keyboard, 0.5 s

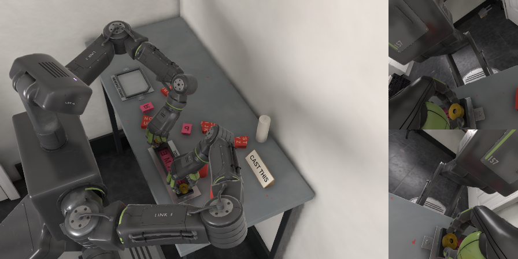R -29 1057 663, 1 100 0, -99 1 -16, 21, tips 14 30 124, 24 66 125, 6 65 124, -10 41 58, -21 41 52. L -116 1057 853, 0 100 -1, 74 0 67, 20, tips 17 -30 123, 23 -66 125, 5 -65 124, -10 -42 57, -22 -41 51. Base. Camera 1116, 0 76 65, 100 0 0

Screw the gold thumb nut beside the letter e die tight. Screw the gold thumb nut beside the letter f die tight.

R> r1 s1 e16 x15 ring -1 1 -1 little 0 1 -2 L> d1 s1 e17 x15 thumb -1 0 0
